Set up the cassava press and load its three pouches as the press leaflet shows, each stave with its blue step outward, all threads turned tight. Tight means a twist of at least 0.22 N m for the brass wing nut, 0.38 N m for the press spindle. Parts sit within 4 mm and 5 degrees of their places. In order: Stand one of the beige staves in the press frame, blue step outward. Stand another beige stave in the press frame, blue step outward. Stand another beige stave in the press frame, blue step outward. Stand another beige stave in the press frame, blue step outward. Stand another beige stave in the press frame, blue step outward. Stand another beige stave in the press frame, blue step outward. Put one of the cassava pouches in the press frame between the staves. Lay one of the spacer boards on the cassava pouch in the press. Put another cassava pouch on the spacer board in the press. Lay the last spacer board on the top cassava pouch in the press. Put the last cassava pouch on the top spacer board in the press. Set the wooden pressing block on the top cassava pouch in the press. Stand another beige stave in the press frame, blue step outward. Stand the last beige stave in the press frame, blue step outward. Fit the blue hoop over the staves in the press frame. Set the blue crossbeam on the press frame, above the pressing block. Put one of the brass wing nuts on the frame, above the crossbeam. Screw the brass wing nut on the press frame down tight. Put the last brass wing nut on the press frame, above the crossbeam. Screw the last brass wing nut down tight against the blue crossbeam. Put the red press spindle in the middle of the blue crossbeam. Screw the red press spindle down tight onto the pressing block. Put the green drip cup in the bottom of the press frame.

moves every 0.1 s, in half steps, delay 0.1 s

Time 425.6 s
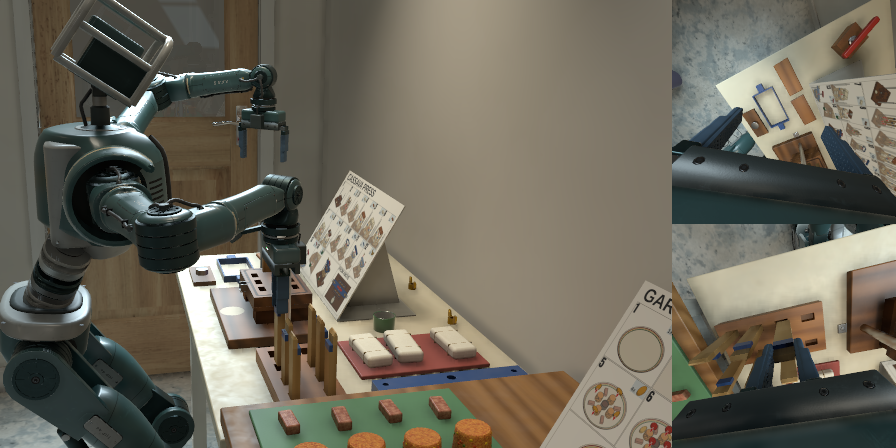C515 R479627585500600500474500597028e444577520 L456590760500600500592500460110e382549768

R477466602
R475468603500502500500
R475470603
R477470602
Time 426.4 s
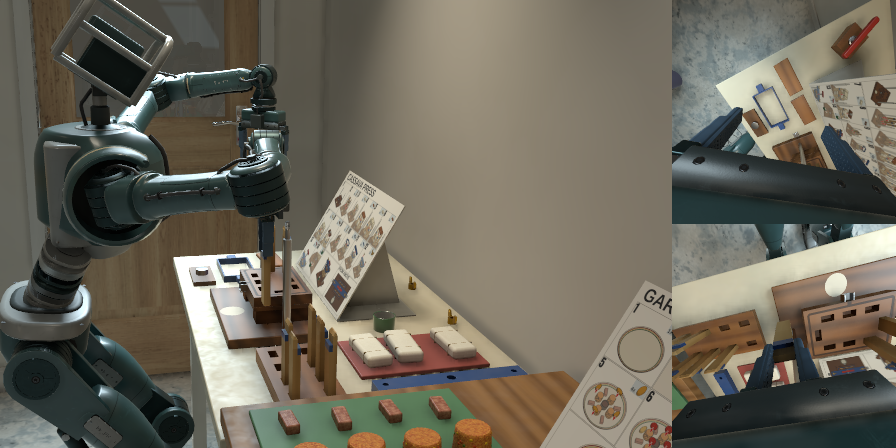C515 R469613631500600500474500597028e476562560 L456590760500600500592500460110e382549768

R475494608502500499500
R475496608e517482616
R475498608e508482613
R477500602502502499500
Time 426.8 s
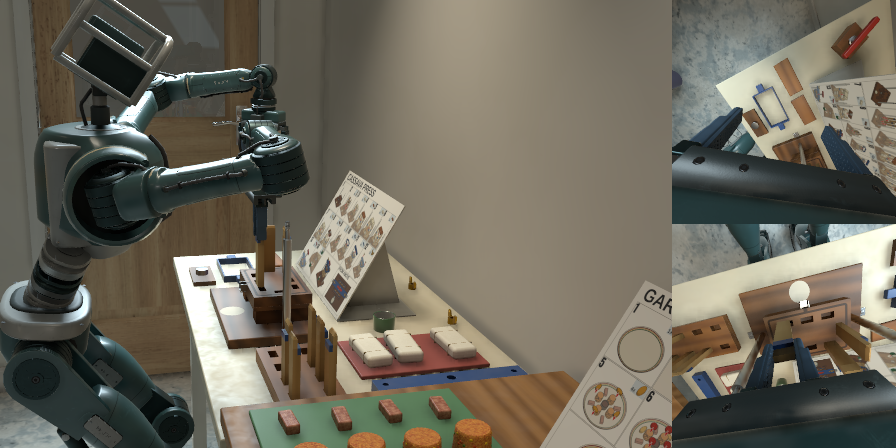C515 R464612651500600500474500597028e480559578 L456590760500600500592500460110e382549768

R480500593
R486500569
R491500544
R497500521
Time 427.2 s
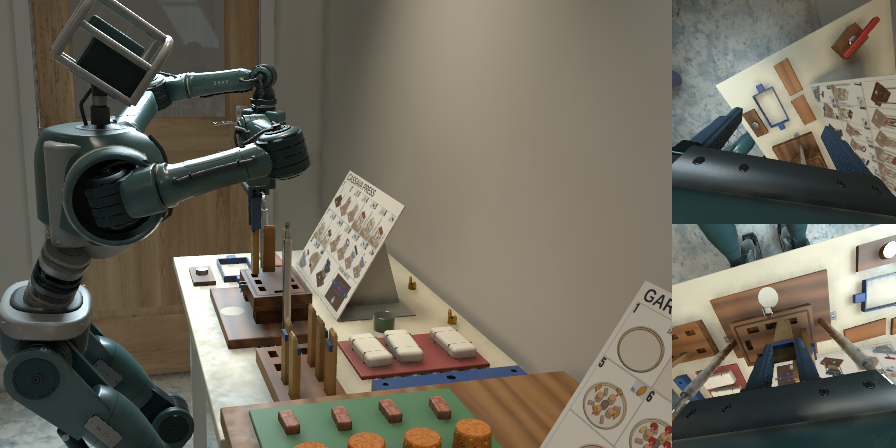C515 R459612671500600500475500597028e479558599 L456590760500600500592500460110e382549768

hold
hold
hold
R502508499
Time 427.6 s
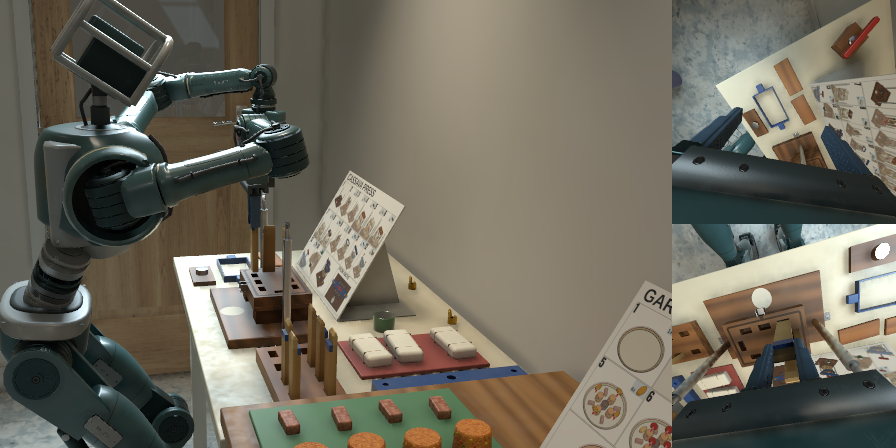C515 R459612672500600500475500597028e479558600 L456590760500600500592500460110e382549768

R503516498501498502500
R503522498
R502520499
R500522500
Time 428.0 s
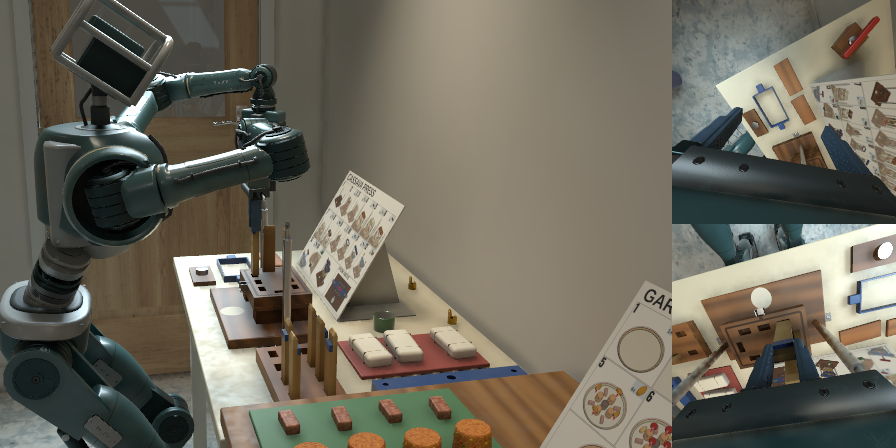C515 R460615672499600501474499597028e480560600 L456590760500600500592500460110e382549768

R500524500
R500522500
R500518500
R500512500
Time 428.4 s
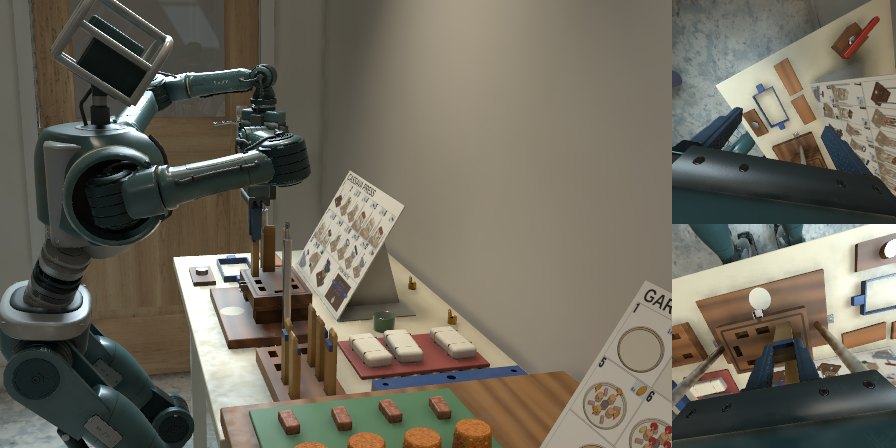C515 R460619672499600501474499597028e480562600 L456590760500600500592500460110e382549768

hold
hold
R500504500500500500510
R500504500500500500508
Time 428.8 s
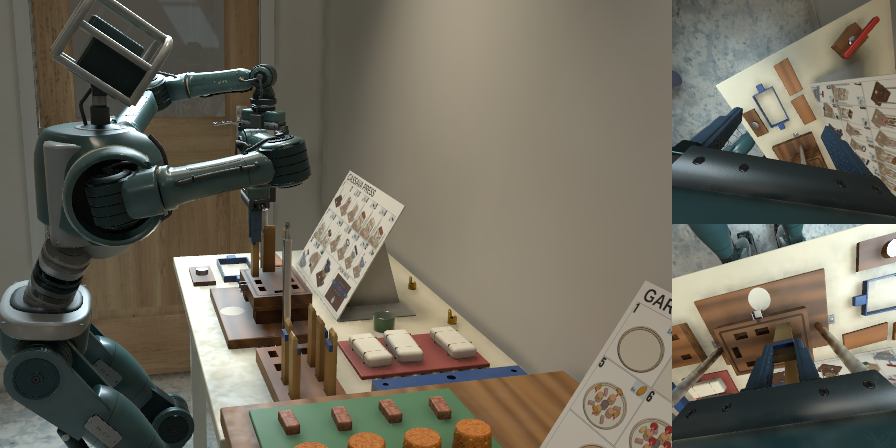C515 R460620672499600501475499597029e480562600 L456590760500600500592500460110e382549768

hold
hold
R500486500
R500464500
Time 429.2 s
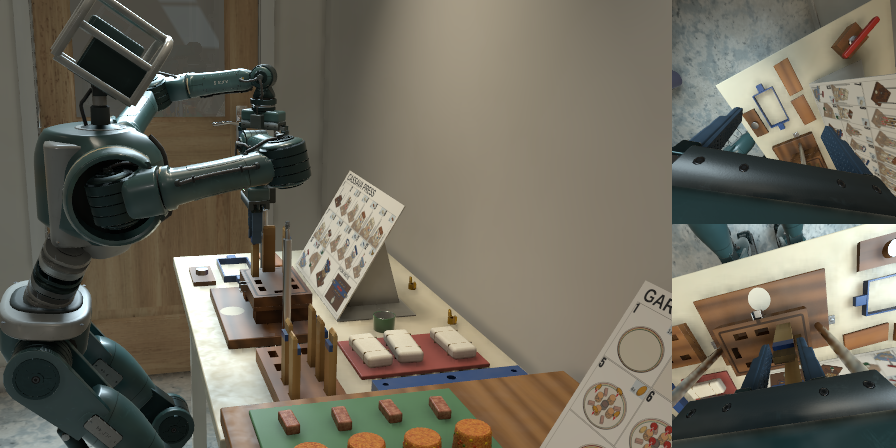C515 R460620672499600501474499597036e480562600 L456590760500600500592500460110e382549768

R504448488500512500500
R509444463500534500500
R515450440500552500500e496464436
R517458424500564500500e495468420
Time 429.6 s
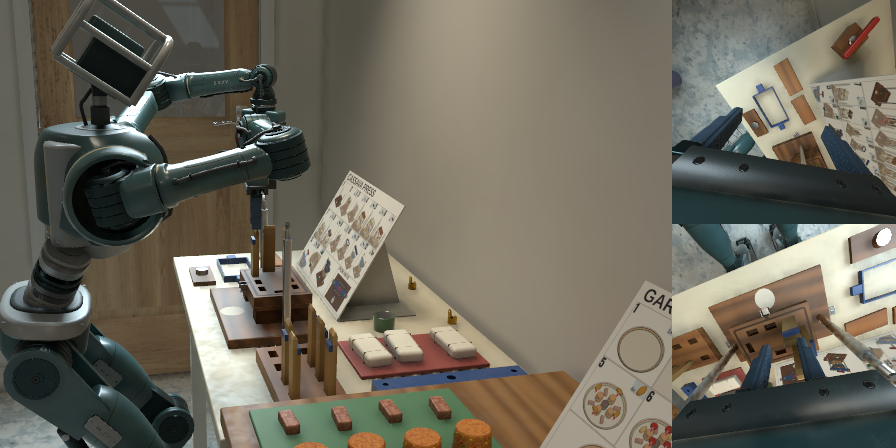C515 R461610667499600501490499599036e480558596 L456590760500600500592500460110e382549768

R516466420500570500507e491472415
R518468418500570500500e487478415
R519468420500570500500e481480414
R519468420500572500500e477484415
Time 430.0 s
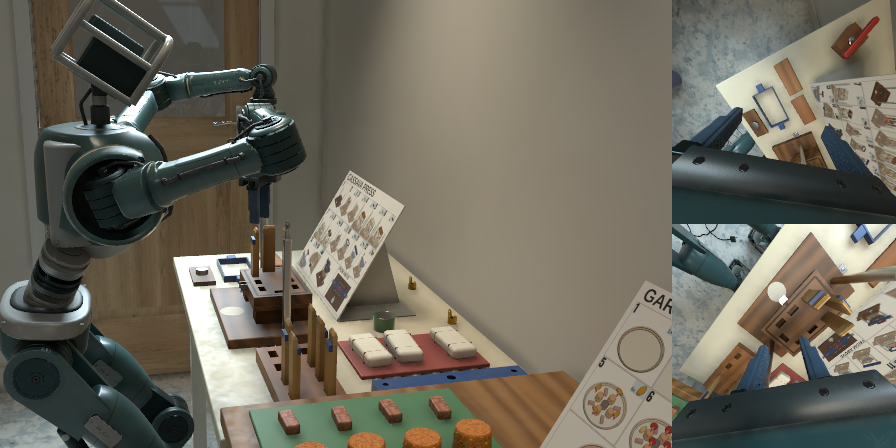C515 R465603650500600502538498592043e478552578 L456590760500600500592500460110e382549768

R518472418498572501500e473488417
R518476418498570501500e470492419
R518484418498570501500e466498420
R518494418500570500500
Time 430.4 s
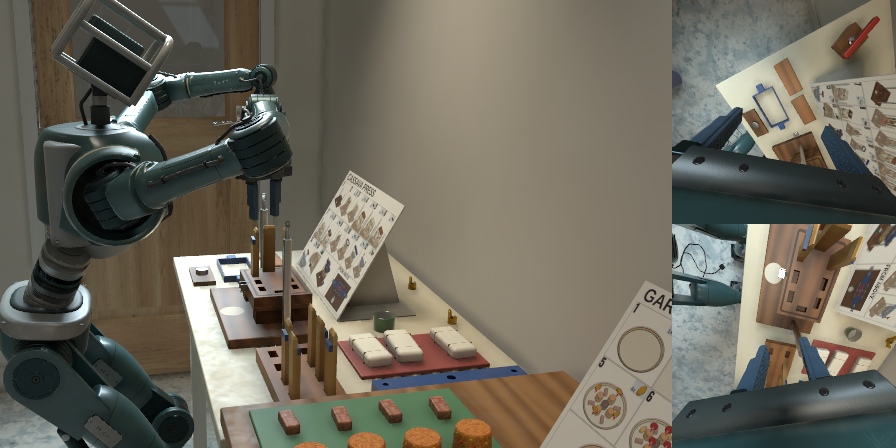C515 R469597631500600501583499556043e471549556 L456590760500600500592500460110e382549768

R518506418500572500500
R518516418500572500500
R519528420498570501500
R521534419498570501500
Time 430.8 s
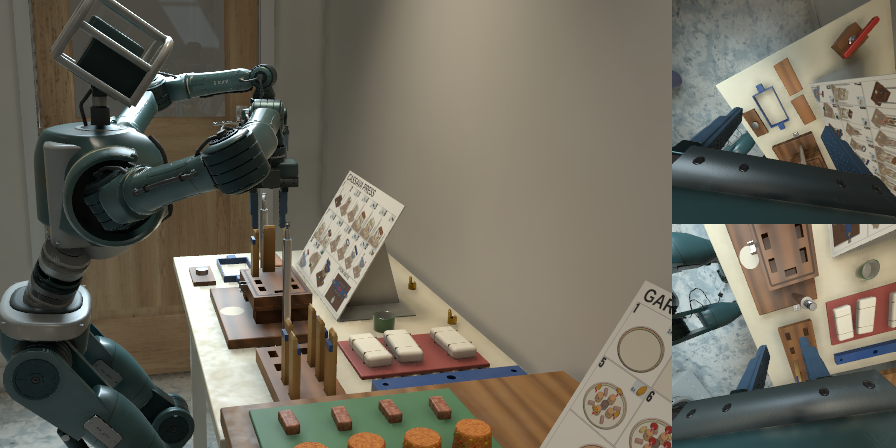C515 R472599616501600501599499514043e465553544 L456590760500600500592500460110e382549768

R518538418500570500500
R516538420500570500500e448538436
R518538418500570500500e445538443
R519536420499570498500
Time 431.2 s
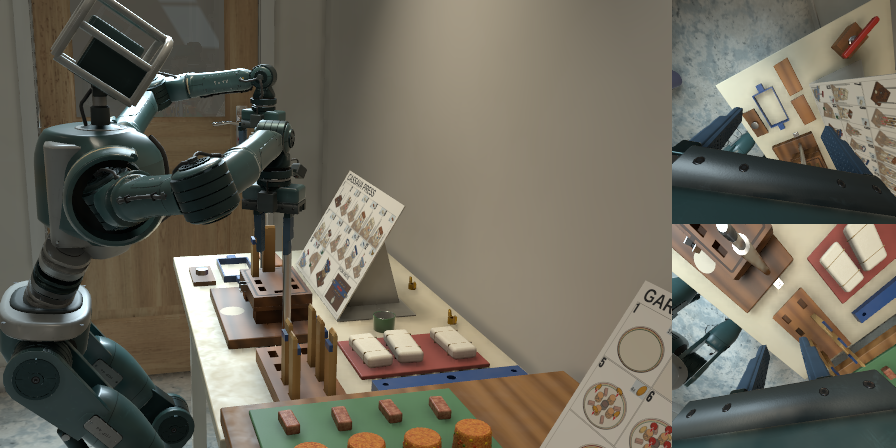C515 R476607599500600501593500463043e455561530 L456590760500600500592500460110e382549768

R519538420497570499500
R519538420498570501500
R518538418500570500500
R517538421500568500500
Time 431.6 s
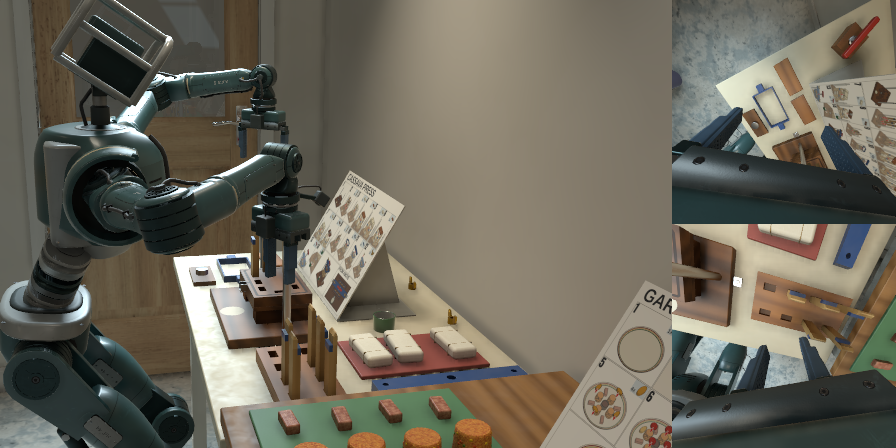C515 R480616580500600500558500419043e441573518 L456590760500600500592500460110e382549768

R515532432500560500500
R512524449500544500500
R508514468499526498500
R506506487499512498500
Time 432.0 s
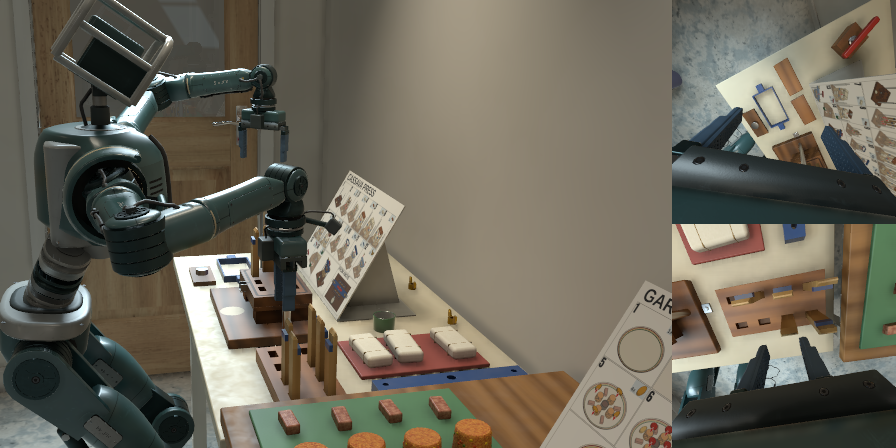C515 R483621568500600500528500404043e433578514 L456590760500600500592500460110e382549768

hold
hold
R498500501
R500508500500498500500
R502526499500496500500
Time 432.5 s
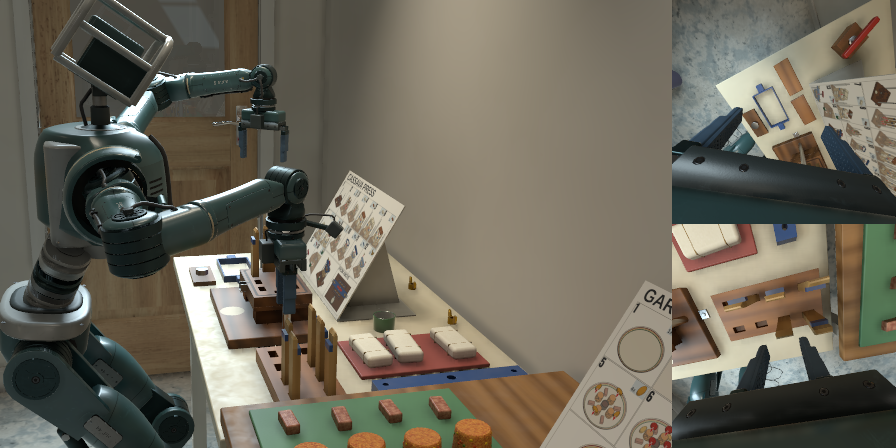C515 R483622568500600500526500404043e433578514 L456590760500600500592500460110e382549768

R502540499500494500500
R502546499
R500540500
R499534498
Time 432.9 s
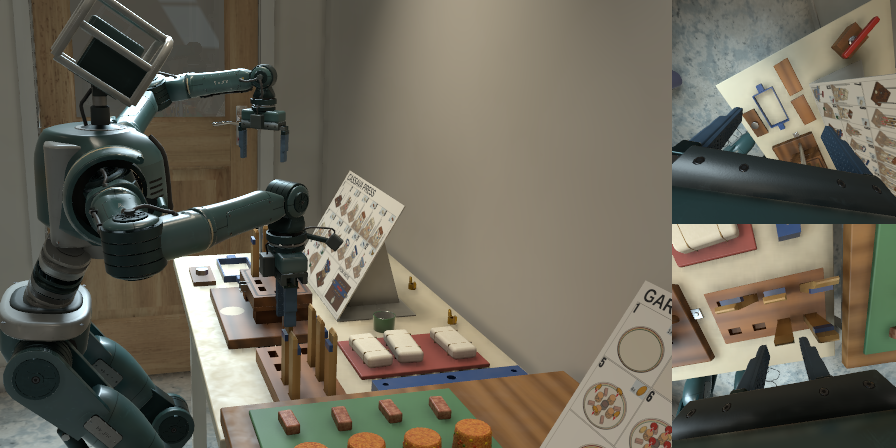C515 R484630568500600500529500404043e432579514 L456590760500600500592500460110e382549768

R500522500500500500477
R500510500
R500504500
hold
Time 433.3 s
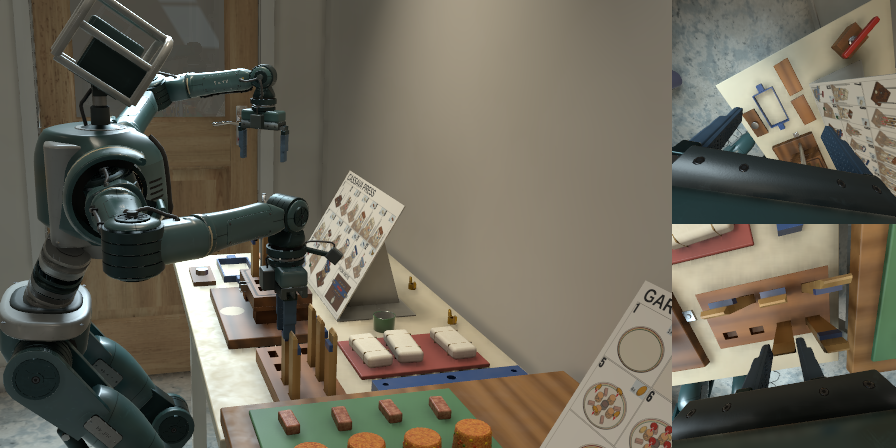C515 R483634568500600500529500404028e432579514 L456590760500600500592500460110e382549768

hold
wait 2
R498478501
R493456507500496500500
R473446532500480500500
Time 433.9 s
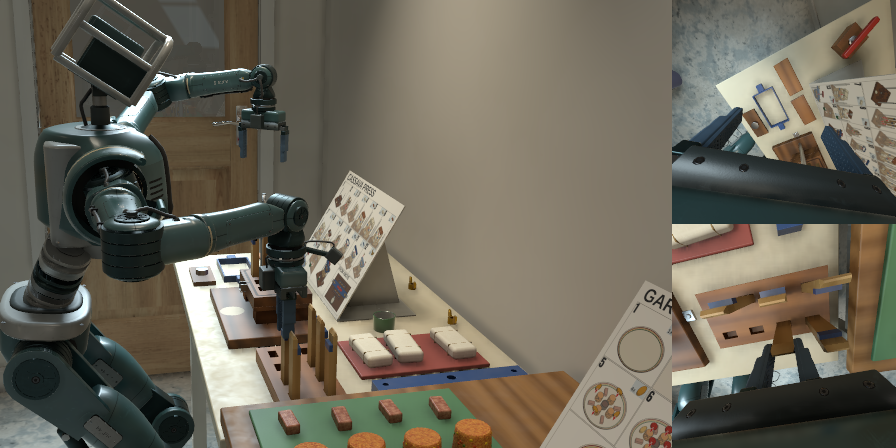C515 R483632568500600500529500404028e432579514 L456590760500600500592500460110e382549768

R450450562501464502500
R439454579498452501500
R441454585498448501500e549460523
R450454591501446502500
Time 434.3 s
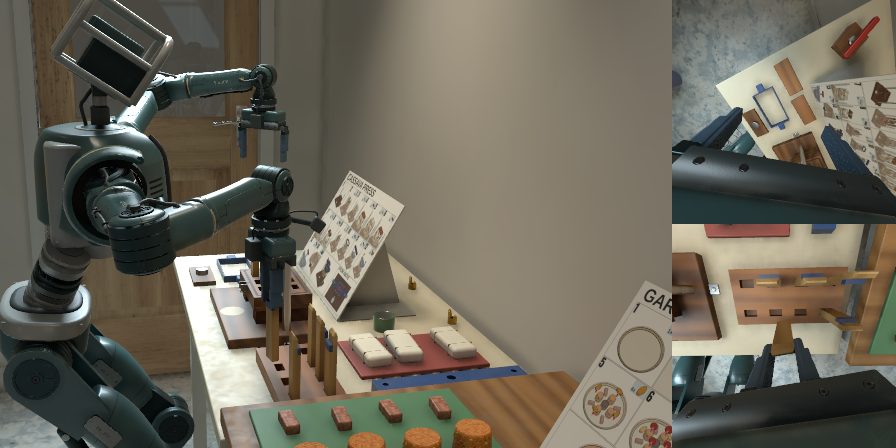C515 R473621581501600499554499416028e439574517 L456590760500600500592500460110e382549768

R457454594501446502500
R466454597501444502500
R478454601500442500500
R490452605501442502500
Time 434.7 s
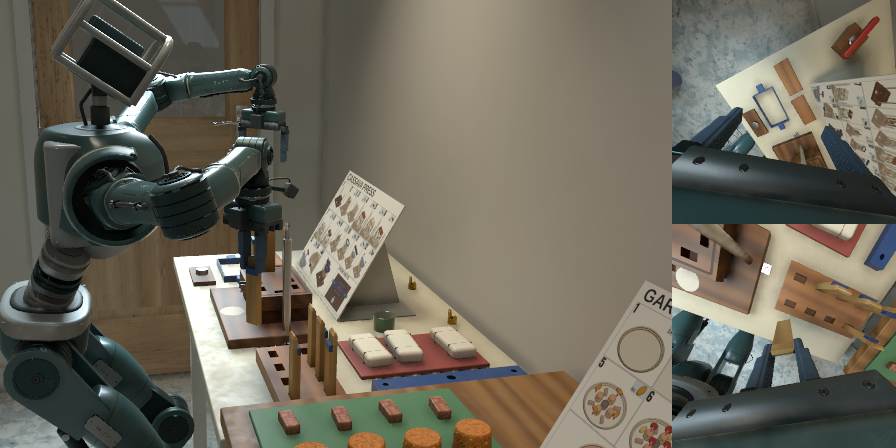C515 R465611601501600499582499443028e455561530 L456590760500600500592500460110e382549768

R500454605501442502500e567436597
R512456605501442502500e558444601
R524462604502442499500e550460601
R534478605502444499500e547478603
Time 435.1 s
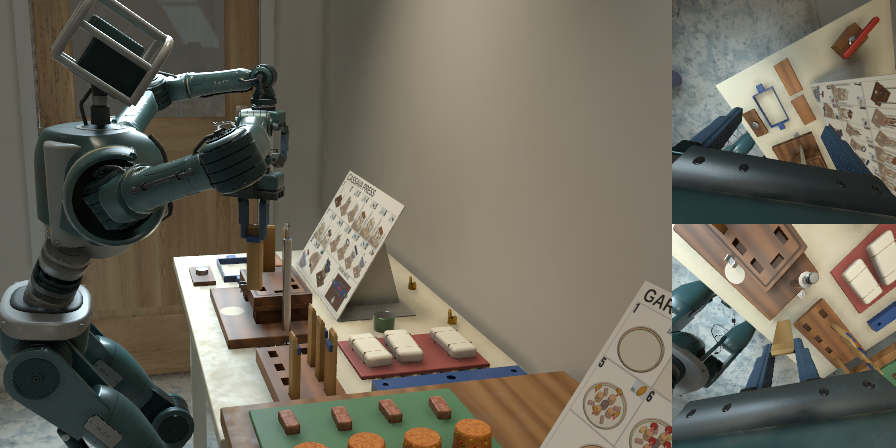C515 R466601622500600499598500482028e468549551 L456590760500600500592500460110e382549768

R540500600500446500500e543494597
R540536582500456500500e537514581
R535560560502466499500e530528557
R525560538502478499500
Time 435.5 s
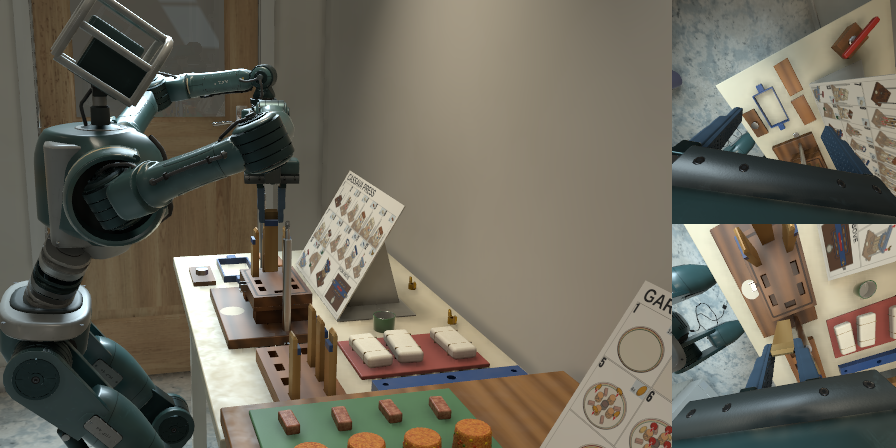C515 R472602640499600499599501515028e474549566 L456590761500600500592500460110e382549768

R517544525502488499500
R509524511
R504508502502498499500
hold
